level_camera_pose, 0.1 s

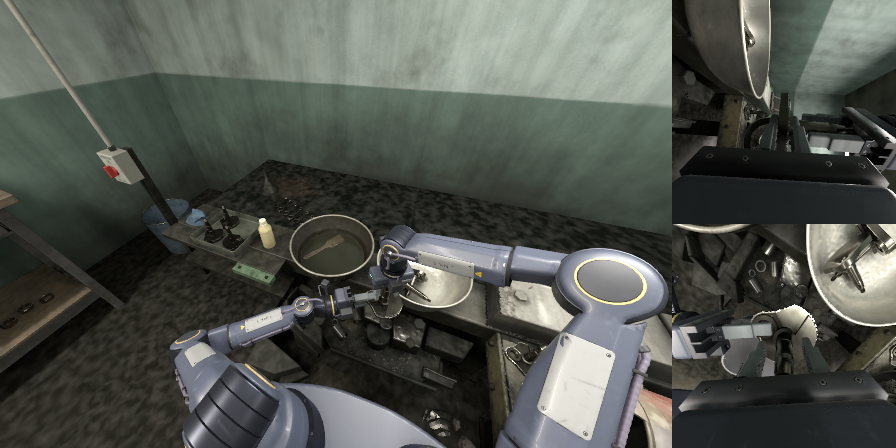R 142 613 365, 0 100 1, 98 0 21, 50. L 110 661 378, 98 0 18, 0 -100 0, 16. Base. Head 18 42. Camera 871, -1 67 74, 100 1 0
R536653341500600501598500521050 L527665344598500518500400500016 B500500500 E500500

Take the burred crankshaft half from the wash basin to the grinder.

R536653341500600501598500521010 L527665344598498518498400500000
